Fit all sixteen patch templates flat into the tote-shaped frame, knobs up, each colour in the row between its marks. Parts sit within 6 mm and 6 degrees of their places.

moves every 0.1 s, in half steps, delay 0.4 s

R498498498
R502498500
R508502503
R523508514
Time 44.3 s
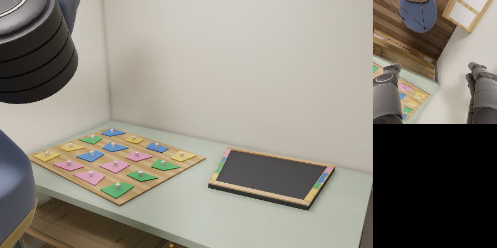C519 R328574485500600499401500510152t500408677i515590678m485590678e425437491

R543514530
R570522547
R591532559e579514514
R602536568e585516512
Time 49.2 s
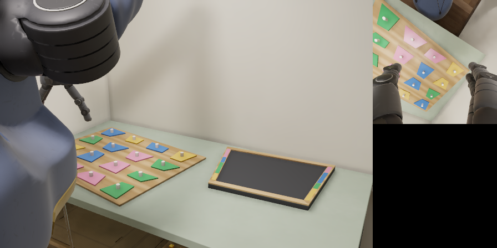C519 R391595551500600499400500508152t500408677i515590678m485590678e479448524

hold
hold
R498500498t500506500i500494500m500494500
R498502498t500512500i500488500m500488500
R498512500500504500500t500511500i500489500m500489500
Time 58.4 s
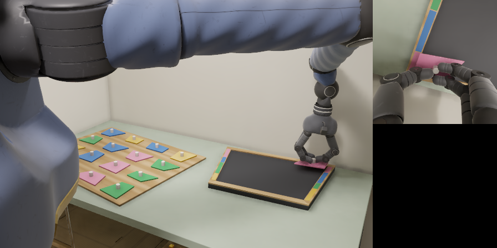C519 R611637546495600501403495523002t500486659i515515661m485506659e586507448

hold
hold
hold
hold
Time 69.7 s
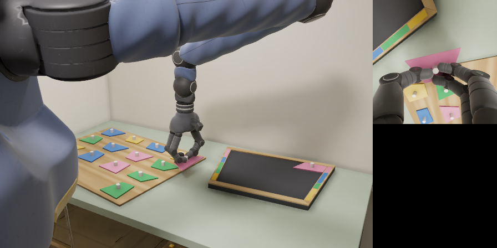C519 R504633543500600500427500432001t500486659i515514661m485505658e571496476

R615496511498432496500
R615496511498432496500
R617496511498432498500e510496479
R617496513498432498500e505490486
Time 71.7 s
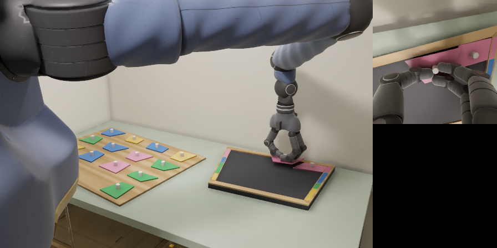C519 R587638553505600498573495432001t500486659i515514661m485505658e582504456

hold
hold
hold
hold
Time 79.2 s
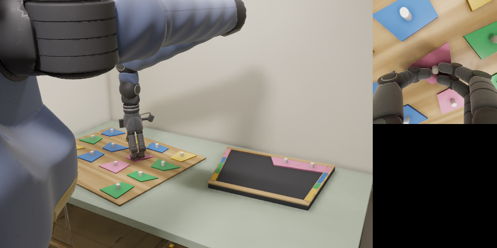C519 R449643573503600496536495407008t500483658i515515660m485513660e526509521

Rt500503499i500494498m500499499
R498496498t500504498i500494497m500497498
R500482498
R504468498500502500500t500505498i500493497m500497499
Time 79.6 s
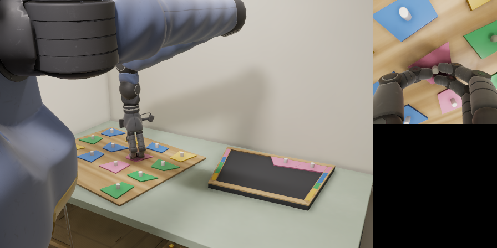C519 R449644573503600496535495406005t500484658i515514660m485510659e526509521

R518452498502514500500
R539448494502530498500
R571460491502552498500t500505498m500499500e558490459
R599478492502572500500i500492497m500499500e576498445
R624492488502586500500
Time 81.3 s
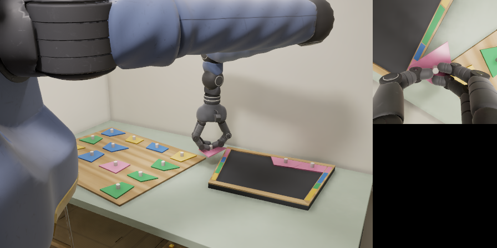C519 R529633567498600501400498502001t500486659i515514661m485504658e575512472

R579494492500558500500
R561498494500544500500e505504486
R545502494500532500500e503502494
R526506497500522500500
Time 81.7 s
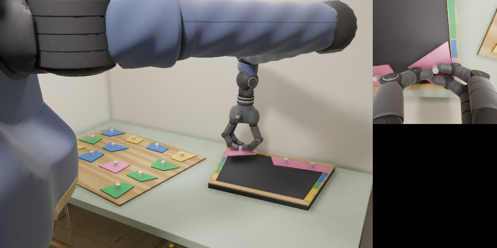C519 R558633565496600502425496566001t500486659i515514661m485504658e580514461

R514508497502512500500
R504512498502506498500
R500512498
R496508500
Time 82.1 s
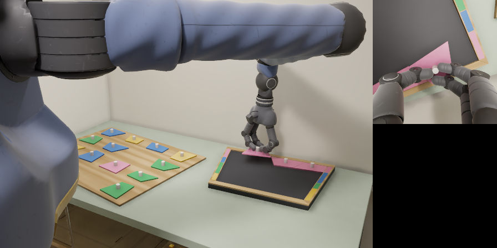C519 R568634564496600502444496583001t500486659i515514661m485504658e582515458

R498504498
hold
hold
hold
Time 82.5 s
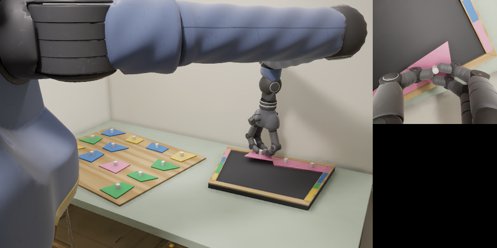C519 R570637564497600503448496585001t500486659i515514661m485504658e582516458

hold
hold
R496502500498498502500
R496506500496498504500
R496510498
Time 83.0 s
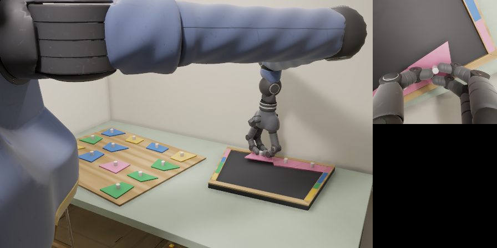C519 R570638564497600503447496585001t500486659i515514661m485504658e582516458

R500508498498500500500
R502504498
R502500498
R502502498
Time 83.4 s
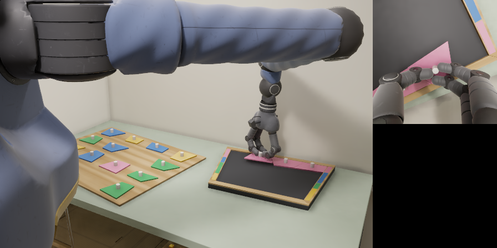C519 R569640564495600501447496584001t500486659i515514661m485504658e581517460

R500502498
hold
hold
hold
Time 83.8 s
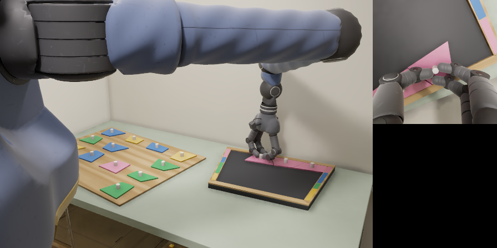C519 R570641564495600501447497584001t500486659i515514661m485504658e580518461

Rt500503499i500495498
Rt500500501i500499500
R498496500t500498500i500501500m500502500
Rt500497500i500503500m500503500
R498494498t500496500i500505500m500505500
R498492498t500492501i500508500m500513501
R498484498t500492500i500507499m500514502
R492474497t500495500i500504499m500512502
R476464496
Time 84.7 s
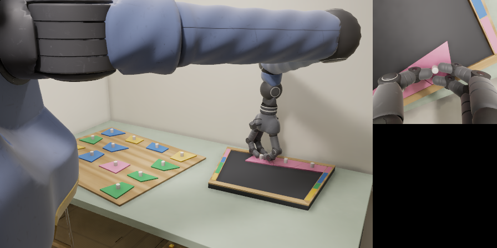C519 R570641564495600501447497584006t500483659i515517661m485507658e580518461

R456462496500502500500m500503501
R426470493500504500500
R396484490500504500500e494500516
R374492490500504500500m500501500e490502525
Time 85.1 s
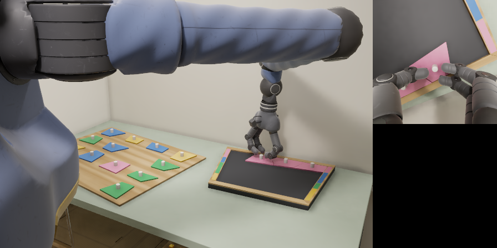C519 R568637564495600501446497584023t500476659i515523660m485521659e581516460

R362494489500506500500e485506531
R359498486500506502500e482510536
R358498488500506502500e476508542
R358498488500506502500e473512548
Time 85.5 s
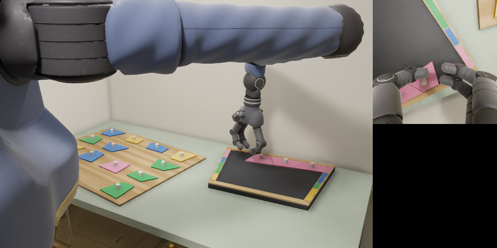C519 R548633562496600502449497586024t500476659i515523660m485522660e580515461

R358496488500506502500e469508553
R359500486500504500500e464512557
R358494488502504500500e458504564
R357498486500506502500e449488573
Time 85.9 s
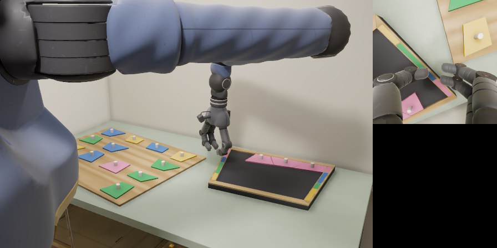C519 R518633560496600502453496588024t500476659i515523660m485522660e575516470

R359498486500506502500e440486579
R362496489500506500500e439498574
R365498487500506500500
R373498488500504502500e428484575
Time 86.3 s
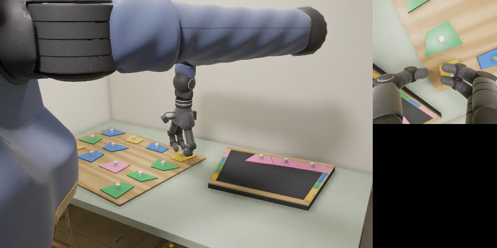C519 R487633557496600503457496590024t500476659i515523660m485522660e566516485

R384494491500504502500e429474567
R400494490502504500500e436490556
R417498490502504500500e448506543
R434500494500502502500e461510530
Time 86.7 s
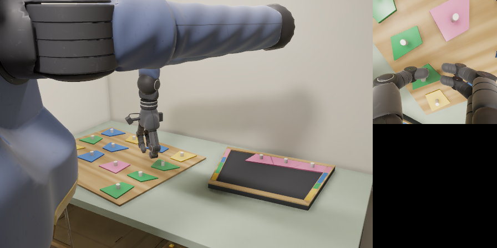C519 R459633555497600503461496592024t500476659i515523660m485522660e550514503

R452504495500502502500e474512520
R468506497
R482512496
R490512497
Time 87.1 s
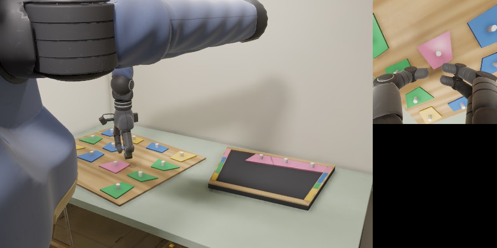C519 R440633554497600503464496593024t500476659i515523660m485522660e538513513

R496514498
R498510498
R498506498
hold
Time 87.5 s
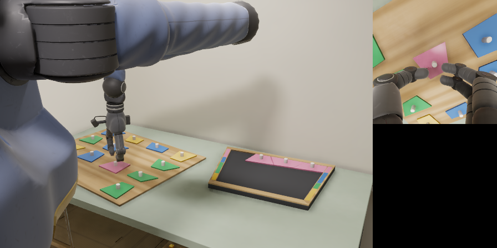C519 R436636553496600504464495593024t500476659i515523660m485522660e534515516

hold
hold
hold
hold
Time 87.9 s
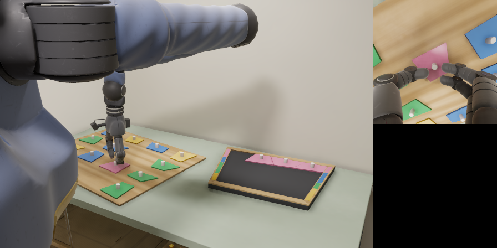C519 R436638553496600504464495593024t500476659i515523660m485522660e534517516

R498508500t500506500i500494500m500495500
R498518498
R498522498498500500500m500495500
R498520498t500503500i500494500m500495500e496508502
R498514498t500503500i500494500m500495500e498508500
Rm500495500e502504498
Rt500504500m500495500
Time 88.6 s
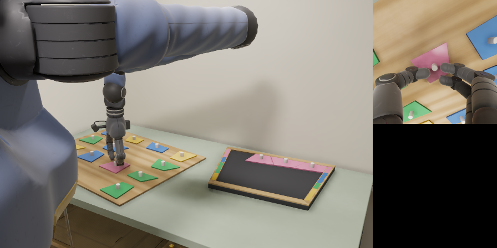C519 R436641553496600503464496593015t500481659i515518661m485519660e534519516

Rt500498500i500500499m500495500
Rm500495500
Rt500500499i500498499m500500499
Rt500504499i500496499m500500499
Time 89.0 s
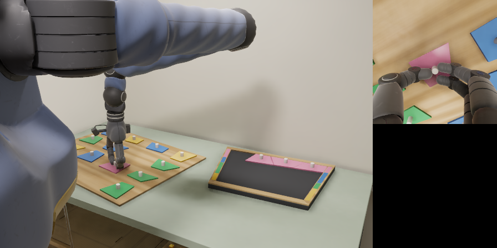C519 R436643553496600503464496593007t500484659i515514661m485513660e533519516

Rt500506498i500494498m500498498
R498496498t500506497i500494497
R500484500t500506498
R502468500500498498500i500493497m500498499
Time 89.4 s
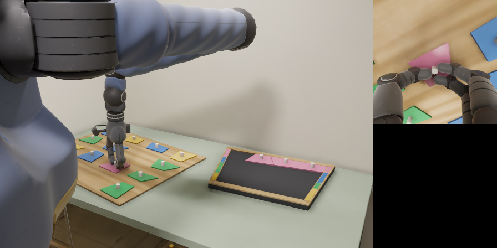C519 R436643553496600503464496593005t500484658i515513661m485510659e533519516

R512454499500488498500
R528450501500474498500i500492496
R554462507500454498500
R573480509500436498500
R585492512500426496500e550472461
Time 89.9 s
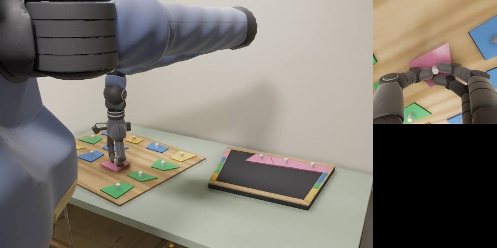C519 R437639554497600503462496593002t500486658i515514661m485507658e535516515

R589496513500424496500e544468462
R587496512500422496500
R587496512500422496500
R587496512500422496500
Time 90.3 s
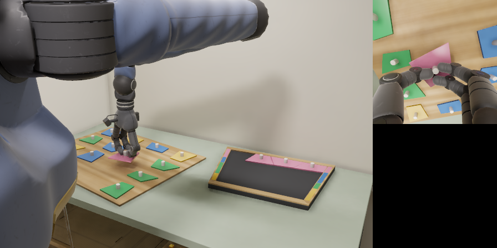C519 R450633555497600502430496571002t500486658i515514661m485506658e544509508

R589496513498422496500e534480465
R589498511498422496500e534480465
R587496511500422496500e529480467
R589496513500422498500e527482466
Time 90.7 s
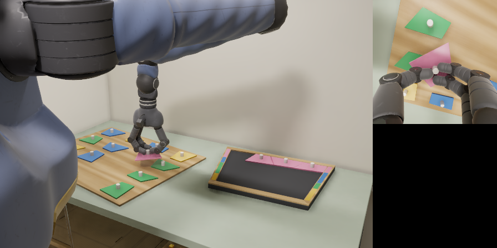C519 R469633558498600501402498521002t500486658i515514661m485506658e553504499

R589498513498422498500e525486468
R589494513498422498500e518486476
R587494511498422496500e518484476
R587496511498422496500e514488481
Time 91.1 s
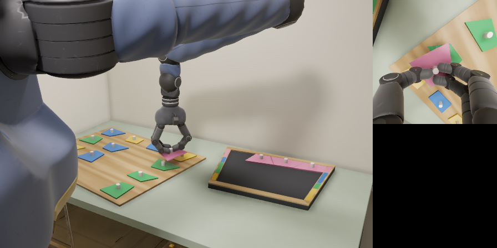C519 R489633561499600500407499463002t500486658i515514661m485506658e560500492

R587498511498422498500e512490483
R589496513498420498500e510484485
R589496511498420498500e507486487
R587494512498424500500e505486490
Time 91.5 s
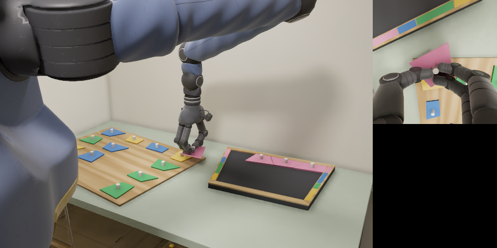C519 R509633564500600498443499418002t500486658i515514661m485506658e564496486

R581496512498428500500e503490494
R571494511498436498500e509508489
R558496506498448498500e513534489
R546500504498460498500e513538489
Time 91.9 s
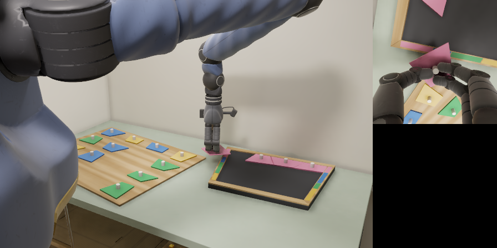C519 R529633567502600497499497400002t500486658i515514661m485506658e566492482

R534504503500470500500e511536491
R518508502500480500500e506534497
R510510499500490498500e502528502
R502512498500496498500
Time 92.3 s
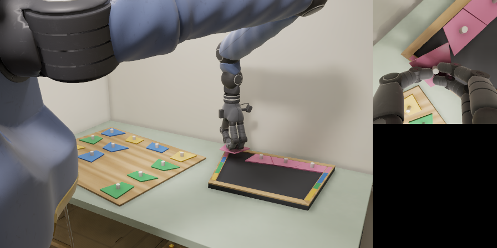C519 R544633569503600497542496409002t500486658i515514661m485506658e569496479

R498512498
R498508498
R498504498
hold
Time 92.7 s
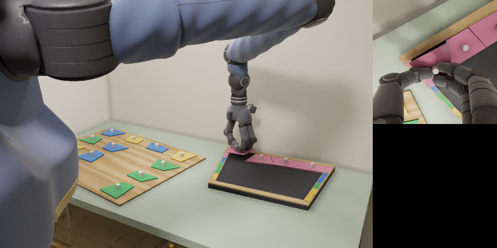C519 R548636570503600497553495416002t500486658i515514661m485506658e570500478

hold
Ri500491495m500499500
hold
hold
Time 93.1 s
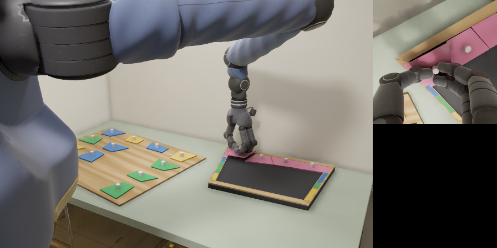C519 R548638570503600497554495416002t500486658i515514661m485506658e570501479

R498500500500496498500
R498504502502494498500
R498508500
R498508498
R498506498
R498502500
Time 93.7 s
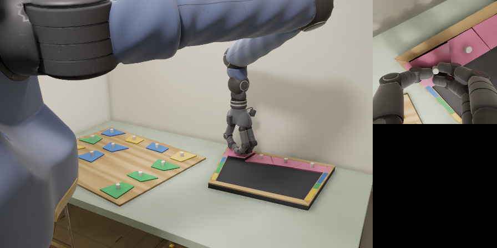C519 R548639570504600497555496417001t500486658i515514661m485505658e570502479

R498500500
R498500500
hold
R498498498
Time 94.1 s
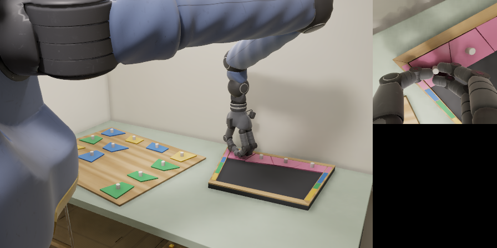C519 R548641570504600498556496417001t500486658i515514661m485505658e570503479

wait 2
Rt500503499i500495498
R498496498t500500501i500499500
Rt500498500i500501500m500502500
R498496498t500497500i500503500m500503500
R498494498t500496499i500504499m500505500
R498492500t500491501i500508499m500512501
R496484500t500492500m500513502
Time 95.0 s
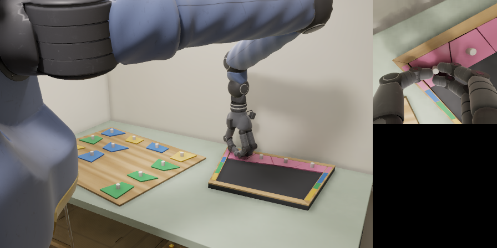C519 R548641570504600498556496417002t500485659i515515661m485506658e570503479

R492474497t500495500m500511502
R478464498i500501500
R460462498498502500500m500503501
R428470501498504500500
